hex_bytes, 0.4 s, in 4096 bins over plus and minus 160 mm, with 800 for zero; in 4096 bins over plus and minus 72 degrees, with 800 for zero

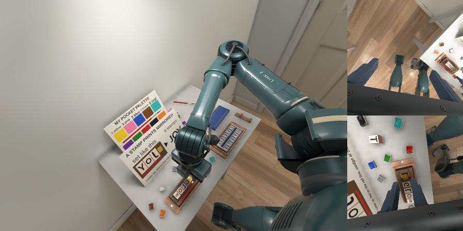R 12 538 187, 0 100 -1, 74 0 -67, 25. L -128 370 -79, 0 100 0, 26 0 96, 110. Base. Camera 623, -6 77 63, 100 8 0

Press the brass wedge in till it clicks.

7807FE6768037FD7FF73C800800800800800800000800800800
